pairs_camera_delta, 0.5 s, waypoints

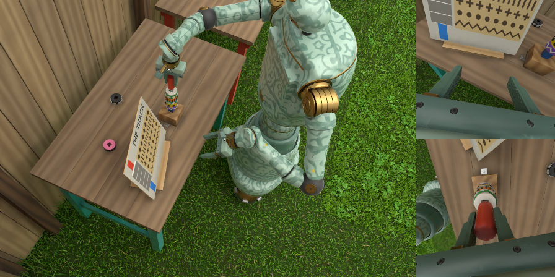R -154 -238 1455, -9 46 88, -96 -28 5, 29. L -11 33 1448, -83 18 53, 12 -87 49, 80. Base. Camera 2171, 9 -47 -88

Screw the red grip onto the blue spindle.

R: position x=-2 y=+7 z=+13 rotation rx=-0.3 ry=+0.1 rz=+0.2 grip=-13 | L: position x=+0 y=+0 z=+0 | base forward=+0 left=+0 turn_left=+0.0
